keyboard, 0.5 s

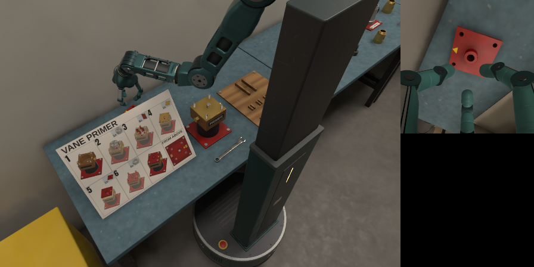R -326 841 861, -11 99 -1, 66 6 -75, 42, tips 0 -29 152, 25 14 152, -25 15 152. Base. Camera 950, -2 78 62, 100 2 0

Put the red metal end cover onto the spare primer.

> a2 f51 s2 i1 q7 l6
